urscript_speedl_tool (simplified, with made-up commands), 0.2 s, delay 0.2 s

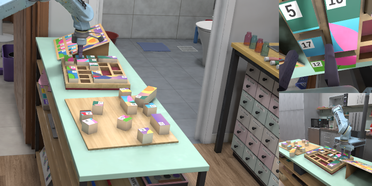R -208 698 2069, 0 100 0, 21 0 -98, 48. Base. Camera 763, 4 39 92, 100 -10 0

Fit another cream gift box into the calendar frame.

speedl(in_tool([0.073, 0.186, -0.031, -0.01, 0.15, 0.35]), a=5)
rq_move(84)
set_base([0.000, 0.000, 0.00])
